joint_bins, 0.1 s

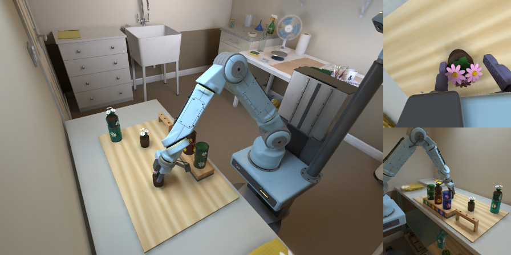R joints 29 36 27 110 -54 26 38, 597 -89 75, 34 -7 -94, -20 -98 0, 63. Torso joints 443. Base. Camera 790 405 762, -44 -65 -62, -85 52 6

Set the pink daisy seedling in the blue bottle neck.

128 128 128 128 128 128 128 158 128 128 128 128
